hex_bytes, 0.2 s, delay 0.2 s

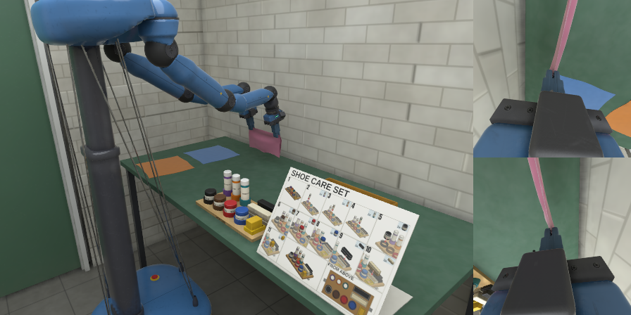R 191 495 1726, 18 97 14, 77 -22 59, 2. L 68 493 1888, 19 97 14, -77 23 -60, 2. Base. Camera 680, -1 33 94, 100 3 0

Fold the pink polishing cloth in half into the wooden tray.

800800800800800800FC6800800800800800800FF880067D7F8
